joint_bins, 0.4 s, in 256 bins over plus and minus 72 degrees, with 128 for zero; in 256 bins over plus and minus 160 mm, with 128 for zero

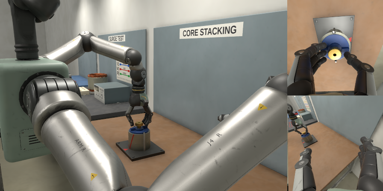R joints -2 70 38 96 -74 33 147, 527 -445 301, 61 72 -33, 75 -66 -4, 126, tips 0 -75 145, 23 74 147, 0 74 147, -23 74 147. L joints 120 26 -116 104 -71 22 153, 519 125 139, 1 1 -100, -97 23 0, 47, tips 0 33 145, 23 -31 146, 0 -31 147, -23 -31 147. Torso joints 714. Base. Camera -36 -800 499, 52 83 -21, 85 -53 -1

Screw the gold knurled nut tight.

128 128 128 128 128 128 128 255 128 128 128 128 128 128 128 128 128 128 128 128 126 128 131 127 125 127 150 94 128 128 128 128 128 128 128 128 128 128 128 128 128 128 128 128
